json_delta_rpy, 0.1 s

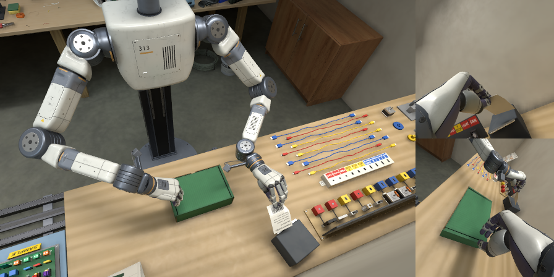R 512 -88 145, 0 1 -100, 18 98 1, 12, tips 15 33 124, 21 60 125, 4 61 125, -13 61 121, -27 63 109. L 681 246 187, 81 13 -58, -57 -10 -82, 0, tips 15 -40 125, 22 -49 125, 4 -53 125, -13 -49 121, -27 -49 110. Base. Camera 874 -139 1002, -52 26 -81, 35 93 7

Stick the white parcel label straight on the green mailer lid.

{"left": {"position": {"x": -18.5, "y": -15.2, "z": 1.2}, "rotation": {"roll": 0.0, "pitch": 0.0, "yaw": -0.9}}}
